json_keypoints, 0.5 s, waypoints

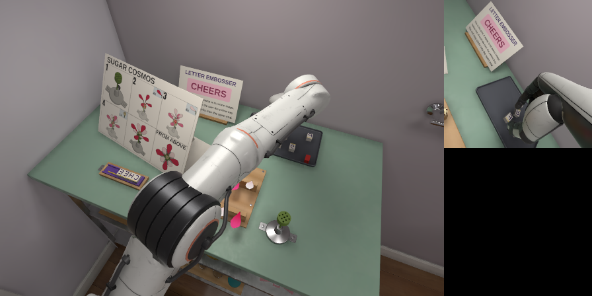R 816 -147 982, 3 -10 -99, 90 43 -1, 18, tips 21 39 176, 21 95 178, 9 62 105, -14 57 94, -30 56 85. Base. Camera 194 -188 1634, 58 23 -78, 37 -93 0
{"arm": {"points": [811.9, -134.9, 1101.3, 798.6, -154.6, 982.2, 832.7, -138.6, 981.7], "thumb": [21.4, 39.1, 176.4], "index": [21.5, 94.5, 178.3], "middle": [9.2, 61.6, 105.2], "ring": [-14.0, 57.0, 93.9], "little": [-30.2, 55.8, 84.7]}, "base": [0.0, 0.0, 0.000]}

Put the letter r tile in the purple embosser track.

{"arm": {"points": [874.5, -152.5, 1056.6, 865.0, -174.5, 937.5, 898.3, -156.4, 937.6], "thumb": [21.4, 38.7, 176.4], "index": [21.2, 93.7, 177.5], "middle": [9.0, 61.3, 104.6], "ring": [-14.2, 57.6, 93.2], "little": [-29.9, 55.8, 84.7]}}
